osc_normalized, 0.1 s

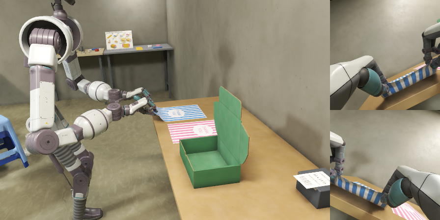R 552 -62 62, 75 20 -63, 64 0 77, 0, tips 21 47 154, 25 64 155, 9 55 81. L 544 126 61, 75 -18 -63, -64 -1 -77, 0, tips 21 -47 154, 25 -66 155, 9 -55 81. Base. Camera 432 -1623 666, 11 93 -36, 99 -14 -5

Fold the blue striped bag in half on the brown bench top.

[0.051, 0.001, 0.062, -0.006, 0.100, 0.001, 1.00, 0.000, 0.000, 0.000, 0.000, 0.000, 0.000, 0.000, 0.000, 0.000, 0.051, -0.001, 0.062, -0.007, 0.104, -0.001, 0.99, 0.000, 0.000, 0.000, 0.000, 0.000, 0.000, 0.000, 0.000, 0.000, 0.000, 0.000, 0.000]
